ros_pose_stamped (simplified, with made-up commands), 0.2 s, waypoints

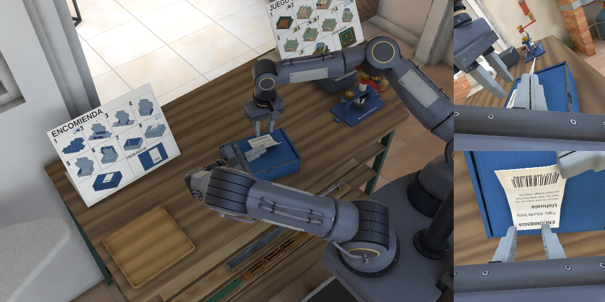R 535 112 108, 0 0 -100, 26 96 0, 35. L 467 179 121, 1 -100 -9, -81 4 -58, 0. Base. Camera -214 759 1150, 54 -37 -76, -59 -81 -3
right_pose: {position: {x: 0.5349, y: 0.1118, z: 0.1080}, orientation: {x: -0.133, y: -0.991, z: 0.002, w: 0.001}}
right_gripper: {position: 0.0347}
left_pose: {position: {x: 0.4670, y: 0.1786, z: 0.1213}, orientation: {x: 0.340, y: -0.654, z: 0.604, w: 0.304}}
left_gripper: {position: 0.0000}
base: {forward: 0.0000, left: 0.0000, turn_left: 0.000}

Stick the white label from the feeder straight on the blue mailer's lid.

right_pose: {position: {x: 0.5376, y: 0.1221, z: 0.1012}, orientation: {x: -0.133, y: -0.991, z: 0.000, w: -0.001}}
left_pose: {position: {x: 0.4665, y: 0.1781, z: 0.1214}, orientation: {x: 0.346, y: -0.654, z: 0.598, w: 0.308}}
left_gripper: {position: 0.0001}
base: {forward: 0.0001, left: 0.0002, turn_left: 0.000}
